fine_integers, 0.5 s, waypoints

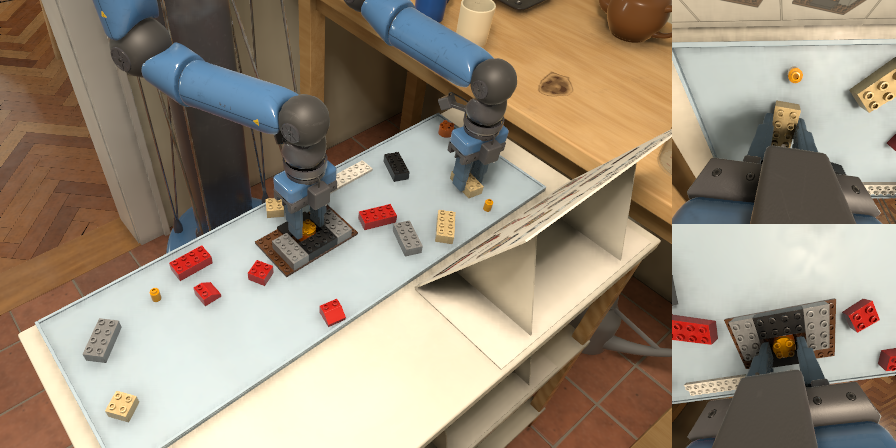R 416 -96 49, 0 0 -100, 1 -100 0, 37. L 499 235 28, 0 0 -100, -20 -98 0, 30. Base. Camera 974 -502 804, -51 44 -74, 63 78 3
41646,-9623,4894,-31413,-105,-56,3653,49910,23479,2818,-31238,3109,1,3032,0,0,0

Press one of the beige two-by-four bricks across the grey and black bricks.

41865,-10293,6930,-31419,-186,32,3653,49842,22760,4224,-31190,3564,8,0,-5,-8,-5
